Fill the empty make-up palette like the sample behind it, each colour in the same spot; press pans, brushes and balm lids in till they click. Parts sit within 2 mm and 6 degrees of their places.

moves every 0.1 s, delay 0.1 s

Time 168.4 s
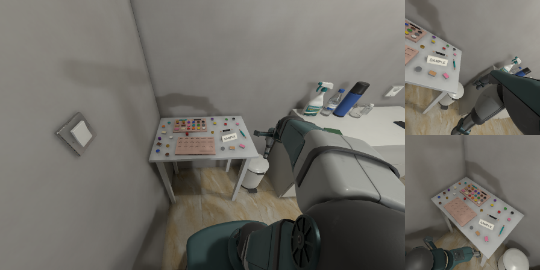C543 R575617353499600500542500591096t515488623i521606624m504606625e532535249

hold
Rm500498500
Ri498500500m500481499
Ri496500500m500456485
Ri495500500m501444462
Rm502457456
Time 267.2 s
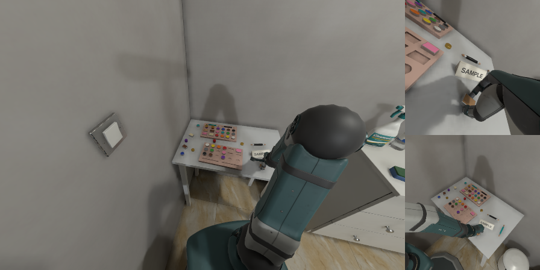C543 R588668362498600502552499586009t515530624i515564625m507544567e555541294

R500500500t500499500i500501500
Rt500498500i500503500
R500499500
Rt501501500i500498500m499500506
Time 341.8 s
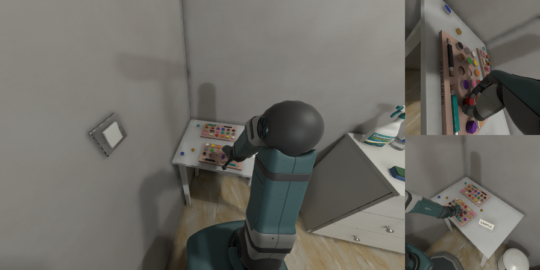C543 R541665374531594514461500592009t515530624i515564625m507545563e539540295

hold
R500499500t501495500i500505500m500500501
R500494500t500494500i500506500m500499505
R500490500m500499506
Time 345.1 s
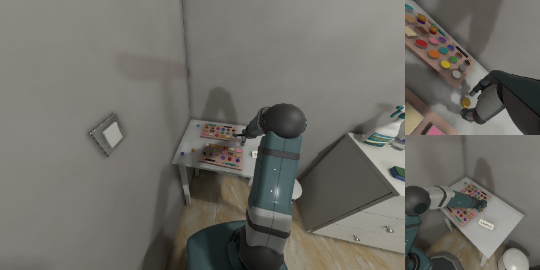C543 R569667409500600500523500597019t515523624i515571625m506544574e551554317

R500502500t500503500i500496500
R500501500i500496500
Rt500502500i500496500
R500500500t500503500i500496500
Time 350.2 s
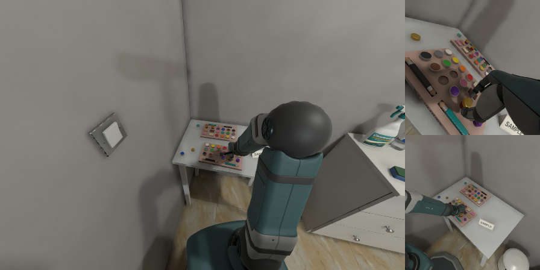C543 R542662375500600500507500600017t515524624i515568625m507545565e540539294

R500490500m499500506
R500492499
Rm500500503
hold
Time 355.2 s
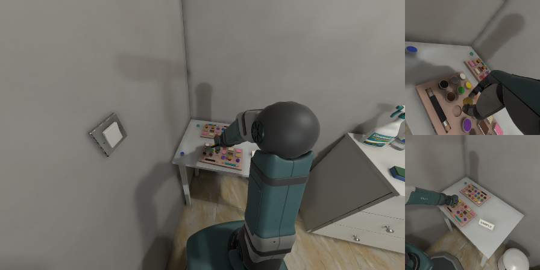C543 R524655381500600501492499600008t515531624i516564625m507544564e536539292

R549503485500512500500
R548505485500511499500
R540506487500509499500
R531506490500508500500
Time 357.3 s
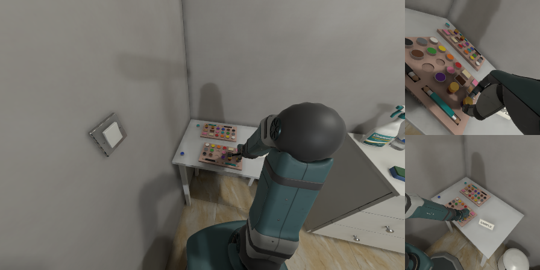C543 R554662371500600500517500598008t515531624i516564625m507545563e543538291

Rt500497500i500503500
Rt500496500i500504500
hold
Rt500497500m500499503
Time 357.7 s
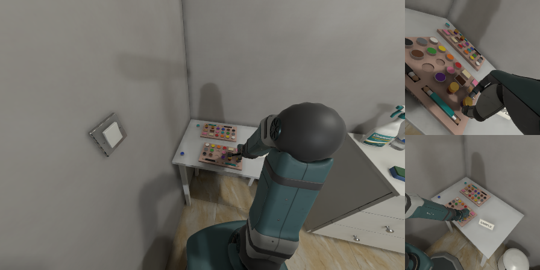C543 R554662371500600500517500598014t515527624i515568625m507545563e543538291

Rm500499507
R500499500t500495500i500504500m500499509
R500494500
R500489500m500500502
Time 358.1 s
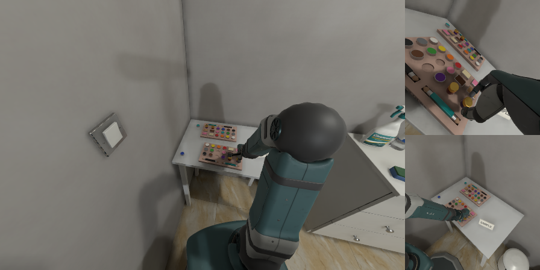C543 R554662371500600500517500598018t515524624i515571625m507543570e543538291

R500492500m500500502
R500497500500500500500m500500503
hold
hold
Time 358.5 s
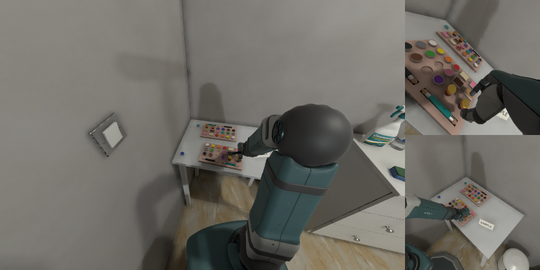C543 R554659371500600500517500598021t515522624i515573625m507543573e543537288

R492495509500497500500
R483491519500494499500
R474491529500491499500
R469493536500490499500
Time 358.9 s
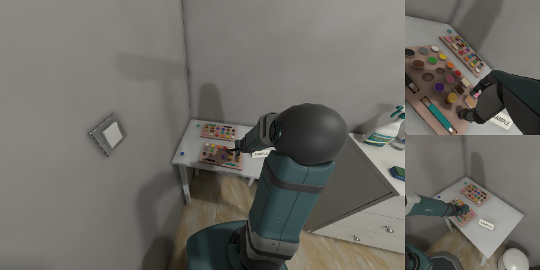C543 R549656377501600500512500599021t515522624i515573625m507543574e542538289

R465496539500489499500
R464497539500489499500
R464498539501490499500
R464499539501491499500
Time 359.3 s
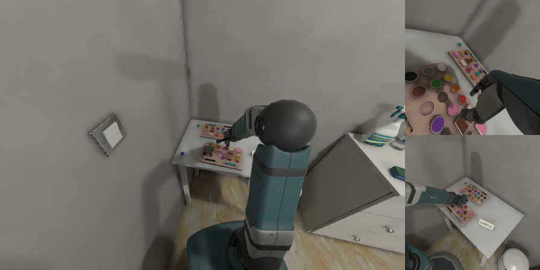C543 R535655393503600499496501600021t515522624i515573625m507543574e539541299

R464500539501491499500
R464500538501492499500
R464501538501492499500
R464501539501492499500
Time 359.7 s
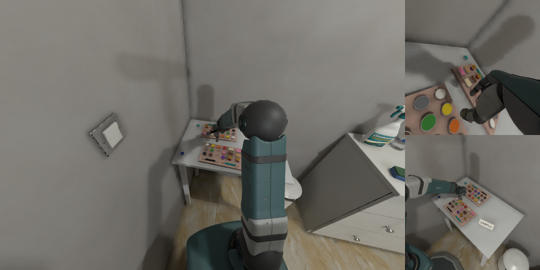C543 R521655410505600500483500599021t515522624i515573625m507543574e534547310

R465502539501493499500
R465504538501493499500
R465505538501493499500
R466507537501494499500
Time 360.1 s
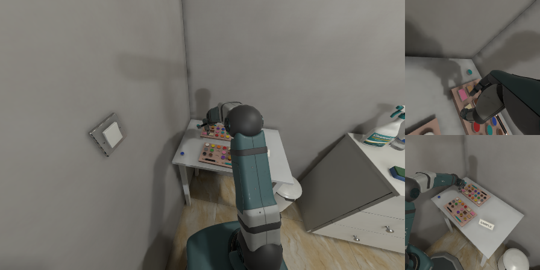C543 R506656427507600501472501596021t515522624i515573625m507543574e528557322

R473508529501495499500
R482507519
R491504509501499500500
hold
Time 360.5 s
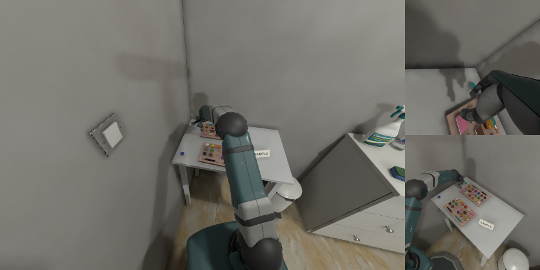C543 R496659438508600502467501594021t515522624i515573625m507543574e523569331

hold
R500499500
hold
R500500500 B505500500
B511500500
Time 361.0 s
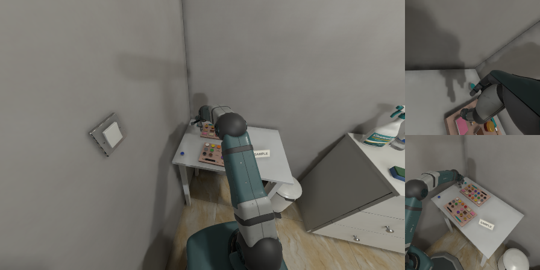C543 R496659438508600503467500594021t515522624i515573625m507543574e523570332

B512500500
hold
hold
hold
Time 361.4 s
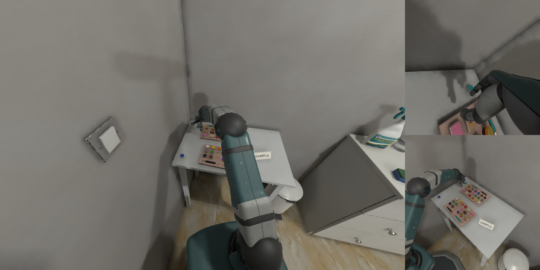C543 R496659438508600503467500594021t515522624i515573625m507543574e523570331

hold
hold
hold
hold
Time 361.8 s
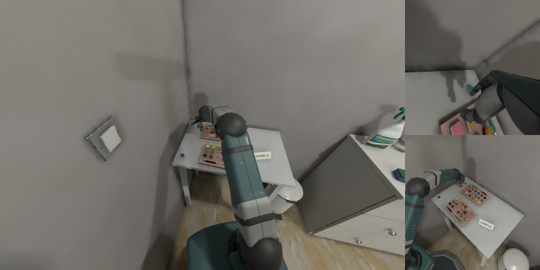C543 R496659438508600503467500594021t515522624i515573625m507543574e523570332

hold
R497500517
R494501533
R494506534
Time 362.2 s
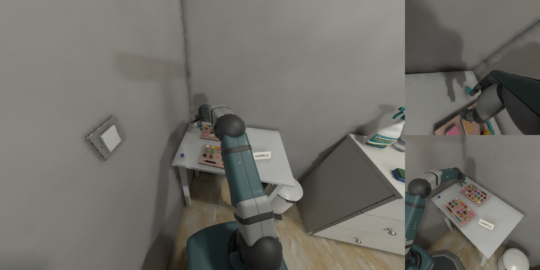C543 R495659443508600503467500594021t515522624i515573625m507543574e522572334

R496507525
R498505515
R499505509
R499503504
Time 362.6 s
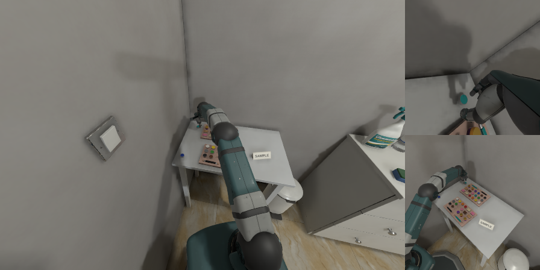C543 R493661452509600502467501594021t515522624i515573625m507543574e521586341

hold
R500500500
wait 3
R499500500
hold
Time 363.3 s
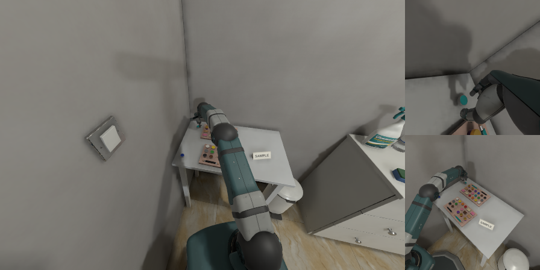C543 R493662453508600503467500594021t515522624i515573625m507543574e521588342

R499500500
hold
hold
R498504503
R495508506
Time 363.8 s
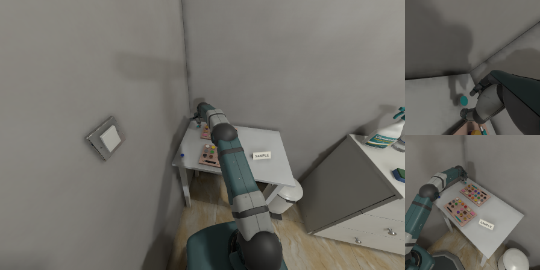C543 R493662453508600503467500594021t515522624i515573625m507543574e521588342

R496512505
R499511501t500505500i500495500
R500508499
R500506500i500495500
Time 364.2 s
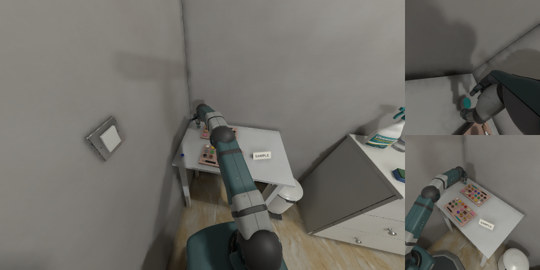C543 R492666454508600503466500594020t515522624i515572625m507543574e520593343

Rt500504500i500495500
Rt500503500i500495500
Rt500503500i500495500
Rt500501499i500497499
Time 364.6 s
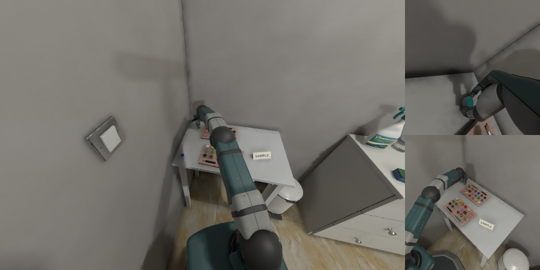C543 R492668454508600503466500594012t515527624i515566626m507543574e520594343

Rt501505499i501494498m500500498
Rt501510498i502491497m500500497
R500499500t501511498
R500492500i501491498m500500497
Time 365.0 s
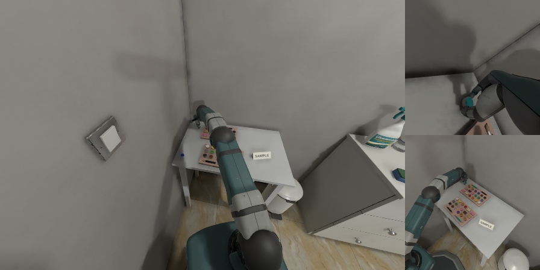C543 R492668454508600503466500594011t515527624i516564625m507544573e520594343

R501485498m500500497
R504481491m500500497
R509483482i501490497m500500497
R515485470500501500500
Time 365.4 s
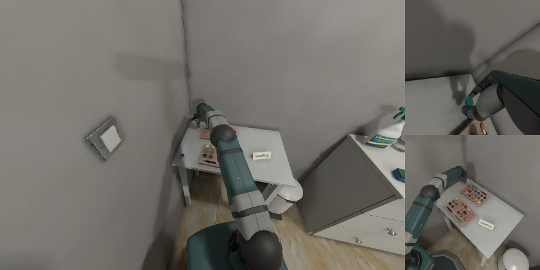C543 R492663453508600503467500594011t515528624i516564625m507544569e520589342

R519489460500502500500m500500497
R521492455
R522495454499502500500m500500497
R522498454499502500500
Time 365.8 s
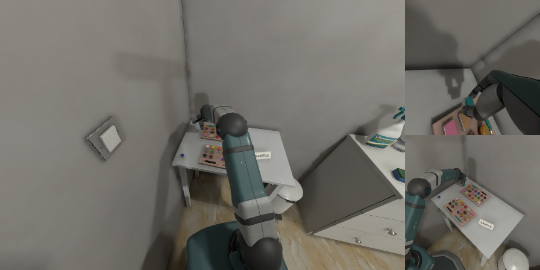C543 R500658438508600504468499595011t515528624i515564625m507544566e524568331

R522499454499502500500
R522500455499502500500m500501498
R522501455499503500500
R523502455499503500500
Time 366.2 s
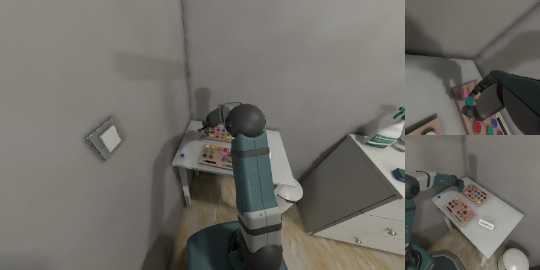C543 R509657418508600504472499596011t515528624i515564625m507544564e529554318

R523503455499503500500
R522505455499503500500
R521507457499503500500
R518507465499503500500
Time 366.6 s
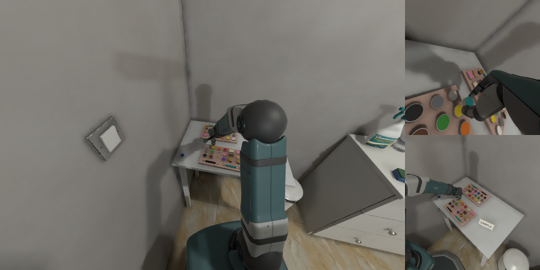C543 R518658399508600503476499597011t515528624i515564625m507545563e533545306

R514507474
R510507483499501499500
R506506490499501500500
R503503496
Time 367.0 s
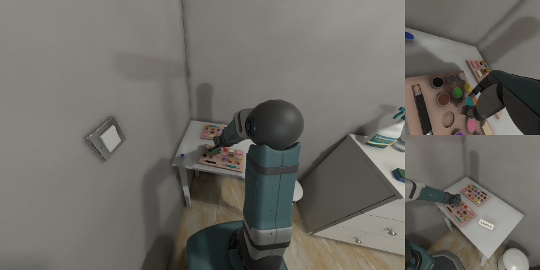C543 R524661386508600503479499598011t515528624i515564625m507545563e535542300

R501501499
hold
hold
R501503501
R501507501
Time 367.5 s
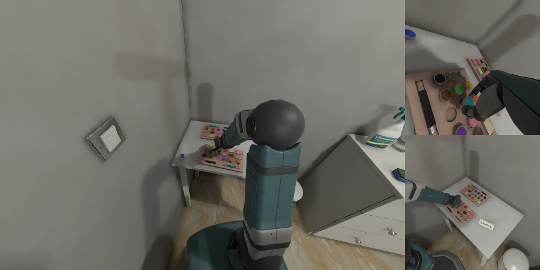C543 R525662385508600502480500598011t515528624i515564625m507545563e535542300

R500507501
R500505501
R500503500
R500503500
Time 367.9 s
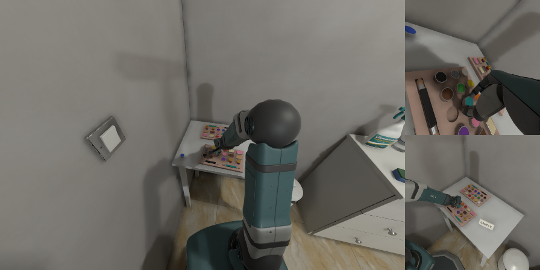C543 R525664386508600502480500598011t515528624i515564625m507545563e535543302

R500502500
Rt500508498i501493498
Rt500503499i500498499
Rt500499500i500501500
Rt500497500i500503500
Rt500496500i500503500
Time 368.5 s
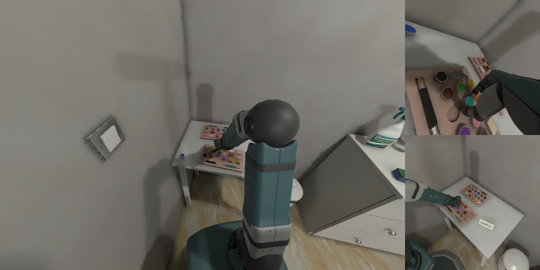C543 R525665386508600502480500598012t515528624i515565625m507545563e535543303

hold
R500500499
R501494498
R501489497
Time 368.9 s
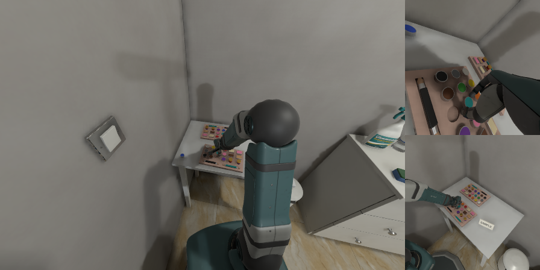C543 R525665385508600502480500598016t515525624i515568625m507545563e535543303

R501491498i500501500m500499504
Rm500499506
Rt500501500
Rm499500506
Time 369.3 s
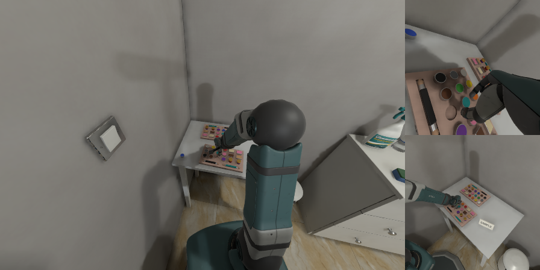C543 R525662385508600502480500598017t515524624i515569625m507544566e535542300

R498499500500499500500t500497500i500503500m499500503
R488496499500497500500
R477492499500494500500m500500502
R465492498500492500500m500500502
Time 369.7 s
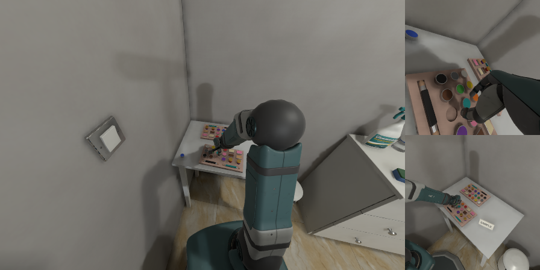C543 R523661384509600502478500598020t515522624i515571625m506544571e534541299

R455495497500490500500m500500502
R451498497500489500500m500500502
R449499497500488500500m500500502
R449500497500489500500
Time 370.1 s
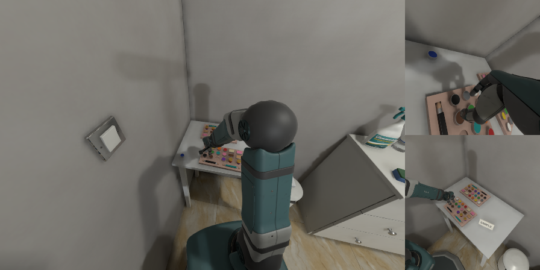C543 R506659384509600503464500593021t515521624i515572625m506543573e530541298

R449502496500489500500
R449503496500490501500
R450504496500490501500
R459504496500492501500
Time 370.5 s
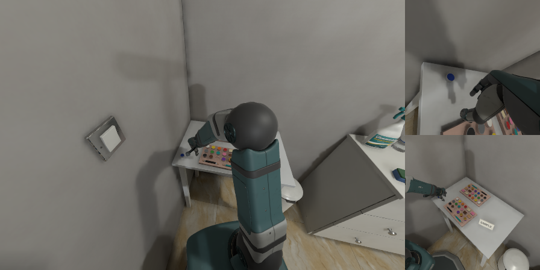C543 R485660383508600505450500586021t515521624i515572625m506543574e523544301

R468505497500494500500
R478504498500496501500
R487504498
R493502499500499500500
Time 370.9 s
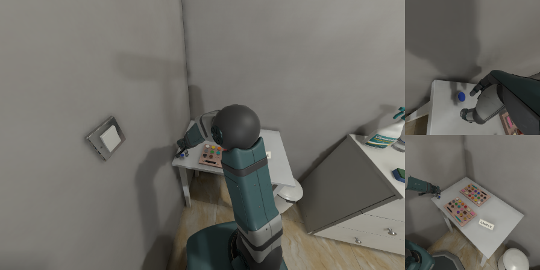C543 R472662382508600505442500581021t515521624i515572625m506543574e517546303

hold
hold
hold
R497504501
